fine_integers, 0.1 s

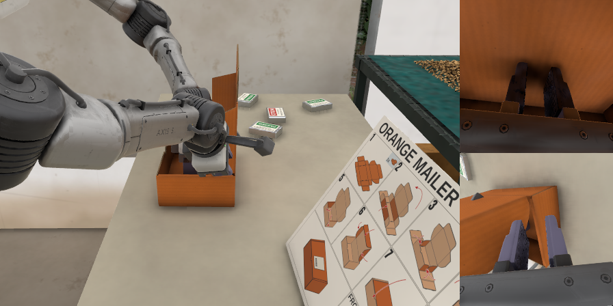R 474 -182 142, 30 57 -77, -11 -78 -62, 24. L 425 14 15, -3 1 -100, -14 -99 0, 23. Base. Camera 390 -912 539, 12 88 -46, 99 -13 1
47390,-18211,14153,-24593,2715,-3371,2358,42498,1356,1538,-31298,2255,473,2349,0,0,0

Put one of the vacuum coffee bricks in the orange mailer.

47370,-18256,14130,-24596,2716,-3370,2358,42201,1500,6039,-31293,2254,279,6349,3,1,-1
